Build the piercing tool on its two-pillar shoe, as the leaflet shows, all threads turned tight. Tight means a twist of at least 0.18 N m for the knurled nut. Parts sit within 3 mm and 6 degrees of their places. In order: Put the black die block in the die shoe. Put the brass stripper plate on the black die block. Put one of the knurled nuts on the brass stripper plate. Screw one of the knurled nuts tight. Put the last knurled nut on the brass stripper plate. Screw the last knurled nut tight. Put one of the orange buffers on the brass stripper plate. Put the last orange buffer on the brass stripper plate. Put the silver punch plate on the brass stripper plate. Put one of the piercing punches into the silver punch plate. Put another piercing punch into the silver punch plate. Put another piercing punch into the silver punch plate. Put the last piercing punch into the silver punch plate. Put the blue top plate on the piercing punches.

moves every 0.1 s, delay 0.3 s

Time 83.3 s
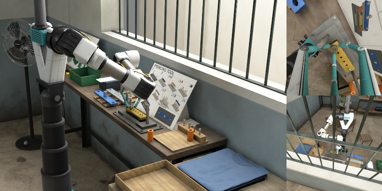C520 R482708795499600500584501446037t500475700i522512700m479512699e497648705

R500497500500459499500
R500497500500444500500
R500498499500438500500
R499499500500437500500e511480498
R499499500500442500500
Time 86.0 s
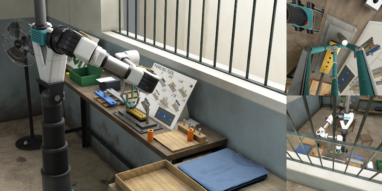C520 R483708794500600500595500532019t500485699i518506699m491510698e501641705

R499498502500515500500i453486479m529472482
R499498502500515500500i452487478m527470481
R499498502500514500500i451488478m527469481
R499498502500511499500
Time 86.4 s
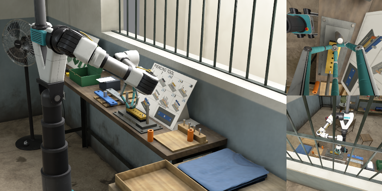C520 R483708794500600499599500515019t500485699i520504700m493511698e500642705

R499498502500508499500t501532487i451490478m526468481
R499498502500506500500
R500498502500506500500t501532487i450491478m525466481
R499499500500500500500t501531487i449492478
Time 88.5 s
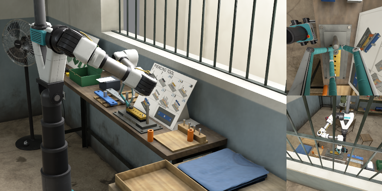C520 R480707797498600502600502501000t500496696i504501696m494492694e499644706

Rt500518490i474488484m525492487
Rt500512493i480491489m519496491
Rt500494500i499502499m500507501
Rt500477503i518513504m482518506
Rt500474505i522516505m478520507
Ri518512504m479519507
Rt500495501i507503501m480520507
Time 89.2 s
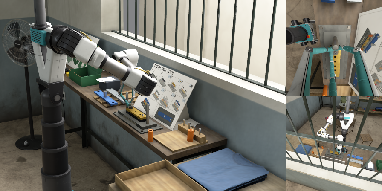C520 R480707797498600502600502501008t500489695i507506696m490494693e499644706

R507503491498500499500i500499500m481521507
R515505481497500498500t500502500i499498500m480522507
R517505479497493498500m479524508
R511507484498483499500t500502501i499498500m482523507
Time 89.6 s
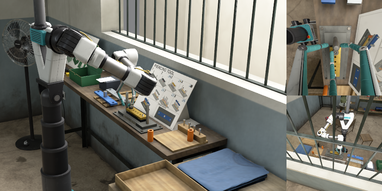C520 R480706798498600502600502501037t500470699i525516700m485499695e499644707

R503501494499475499500m504500500
R499499499500471499500t500501500i499499500m510493498
R498499501500470500500t500501500i499499500m512489497
R498499501500471500500m506494498
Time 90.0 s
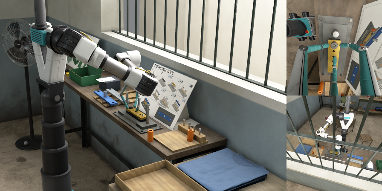C520 R485708792500600499599500516051t500473700i524514700m467523702e500642702

R498499501500478500500t500501500
R498499500500487500500t500501500i499499500
hold
Ri499497499
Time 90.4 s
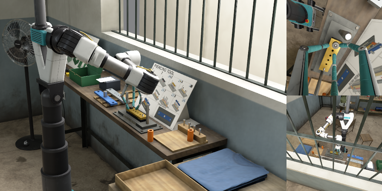C520 R485708792500600499588500547040t500474699i523514700m478513699e501640703

hold
Ri499496499
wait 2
Rt500504500i500498500m503498500
Rt500509500m508495500
Rt500512500i500499500m510494500
Rt500502500i498497500m502499500
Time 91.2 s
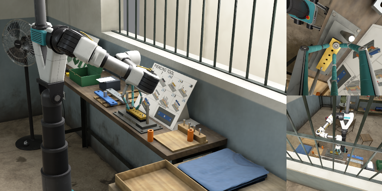C520 R485708792500600500586500551039t500475699i523515700m478513699e501640702

Rt500505497i488491496m508496496
Rt500514493i474483490m520489490
Rt500525489i462476482m532481483
Ri463476482
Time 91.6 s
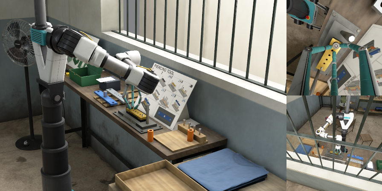C520 R485708792500600500586500551027t500484699i522515700m485508699e501640702

R497498500500502500500t500524491i470473484m521488490
R497499502500508500500t500520493i482482490m518490492
R497499502500514500500t500490505i513500506m486508508
R497499502500518500500t500495504i509498505e499502499
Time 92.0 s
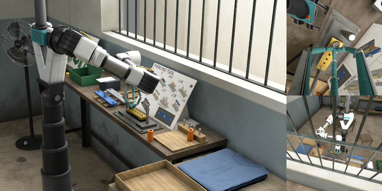C520 R485708791500600499586500551000t500493695i501508693m501499691e501640702

R498499502500520500500t500499501i504495502m497502503
R498500502500519500500t500506498i501494501m508497498
R497500502500517500500t500507497i499494499m512494496
R497500502500515500500t500508497i497494499m511495496
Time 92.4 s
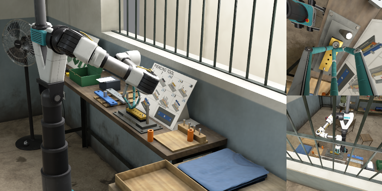C520 R485708791500600499593500536008t500487699i501507696m490505699e501641703

R497500502500515500500t500508497i496493498m511496496
R498500503500515500500t500509497i494492497m510497496
R498499503501515500500t500510497i493491496m511497495
R499499503501515499500t500510497i491490496m513496495
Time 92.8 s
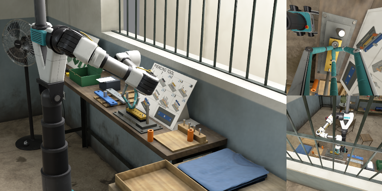C520 R485708791500600499598500517001t500490697i502506696m496499697e500642703

R499499504501515499500t500511497i489490495m514495494
R499499504500515500500t500509497i490491496m513495495
R499499505500515500500t500507498i493493497m510497496
R499499505501516500500t500504499i497495499m506499498
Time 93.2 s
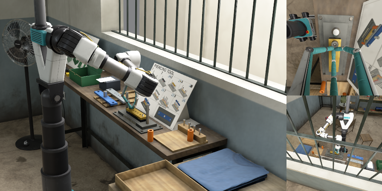C520 R484708791500600499600500500000t500493697i502505696m496499697e499644702

R499499505501516499500t500495503i508501503m495506502
R499499506501516499500t500494503e499501498
R499499506501512499500t500493503
R499500506501508500500t500492503
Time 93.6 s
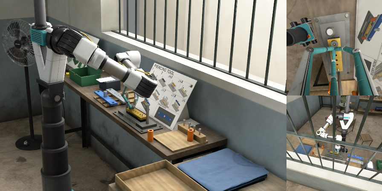C520 R484708790499600499599500483000t500493697i503505697m495500697e498645702

Rt500492503
R499500507t500491503
Rt500490503
R499499502500500500500
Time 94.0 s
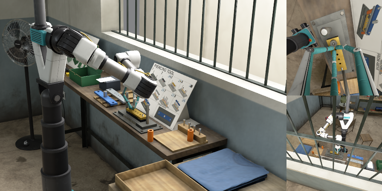C520 R484708790500600499596500471007t500493698i509505699m491505699e498645702

Rt500489504
Rt500489504
R497500502t500489503
hold
